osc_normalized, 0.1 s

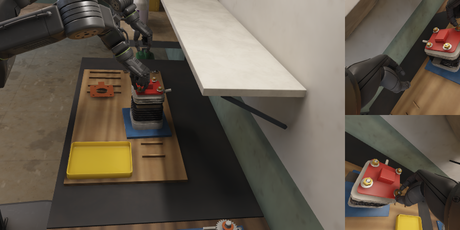R 535 -45 195, 0 0 -100, 91 -42 0, 8, tips 13 26 105, 12 55 105, 5 38 54, -8 36 48, -18 34 43. L 578 181 246, 0 -1 -100, -91 42 0, 10, tips 13 -23 104, 13 -55 105, 5 -37 63, -8 -34 56, -18 -33 50. Base. Camera 370 -1063 751, 24 81 -54, 97 -22 10

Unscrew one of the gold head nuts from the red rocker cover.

[-0.046, -0.002, 0.002, 0.000, 0.000, 0.000, 0.83, 0.000, 0.000, 0.000, 0.000, 0.000, 0.000, 0.000, 0.000, 0.000, 0.000, 0.000, 0.000, -0.001, 0.000, 0.007, 0.000, 0.000, 0.000, 0.000, 0.000, 0.000, 0.74, 0.000, 0.000, 0.000, 0.000, 0.000, 0.000, 0.000, 0.000, 0.000, 0.000, 0.000, 0.000, 0.000, 0.000, 0.000, 0.000, 0.000, 0.000]
